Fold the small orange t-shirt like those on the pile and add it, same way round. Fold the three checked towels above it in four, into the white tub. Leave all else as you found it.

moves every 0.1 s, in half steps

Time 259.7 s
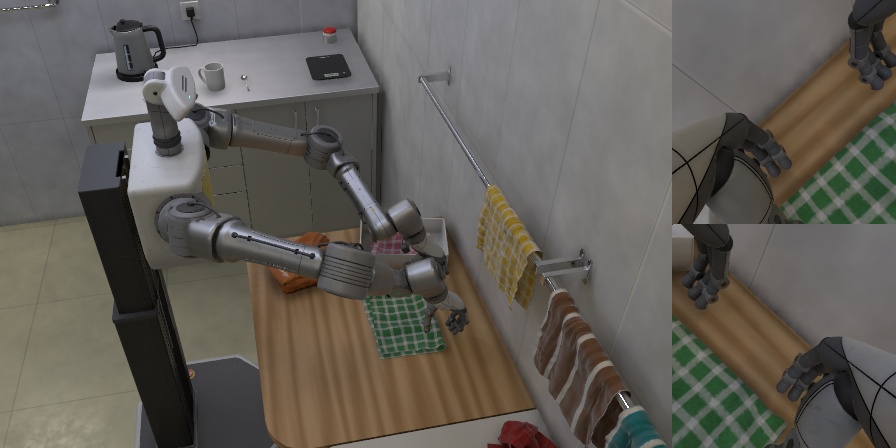C539 R561833549480598494592521535055t513515634i525586635m506586635r489586631e500726490 L556833593479598498402479501055t513485634i525414636m507414635r488413631e484763662

R468470496502480490500 L491468492502524488500
R468476496504478491500 L493472493502526488500
R466480498504478491500 L492478490500526490500
R466484496503478492500e481496470 L492484488498526491500
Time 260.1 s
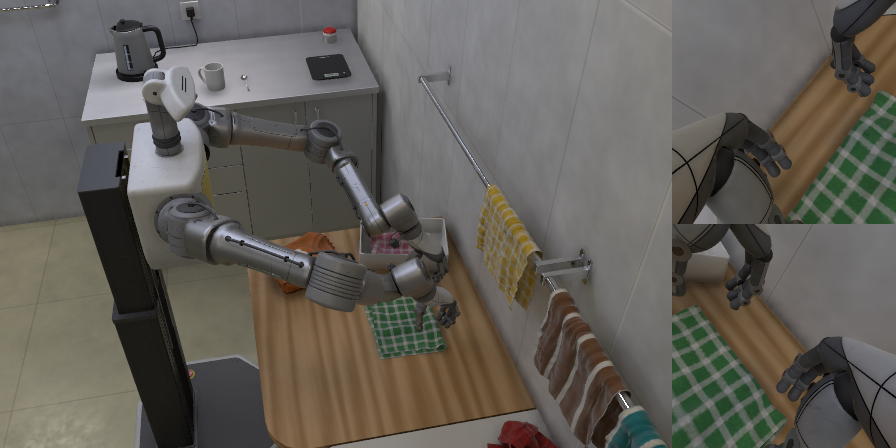C539 R555829548489599493586513549055t513515634i525586635m506586635r489586631e495725481 L555828591487599503403487519055t513485634i525414636m507414635r488413631e484761666

R468486498505478493500e484494477 L492488488497526493500
R465490502505478495500 L494488489497526493500
R465492502505480495500 L494490489497526493500
R465490502505480495500 L494490487497528493500
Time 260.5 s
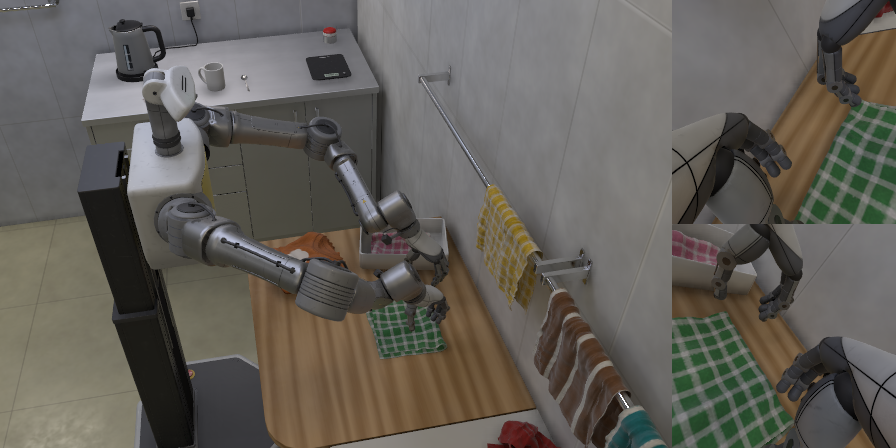C539 R549827548494600495578507562055t513515634i525586635m506586635r489586631e491724475 L555827588493600503408492538055t513485634i525414636m507414635r488413631e483760669

R463492503505478497500 L493490484495528493500
R464492506505478497500 L493490484495526493500
R464494508505480495500 L493494484495526495500
R466494508505482495500 L494496487497524495500e505490497
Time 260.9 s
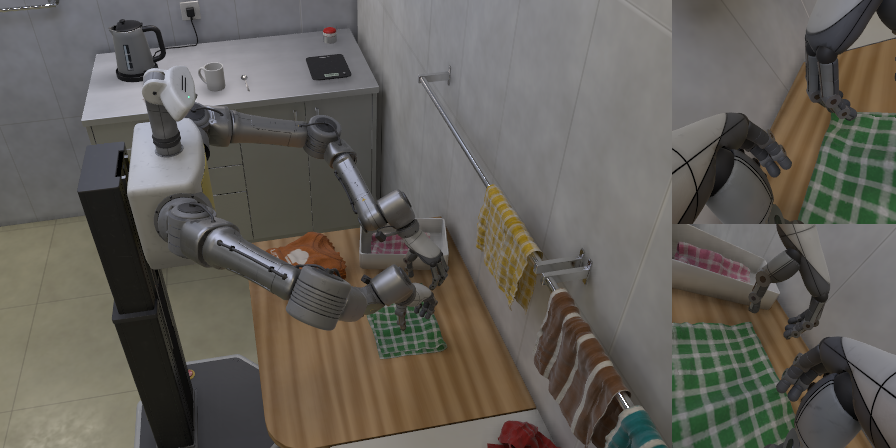C539 R543825549498600498569503572055t513515634i525586635m506586635r489586631e487724470 L554825585497600501415497553055t513485634i525414636m507414635r488413631e483759670

R468496506505484497500 L496496487497520495500
R477498506502486498500 L496496491497514495500
R483498503502490498500 L495496495498510498500
L496498499500506498500
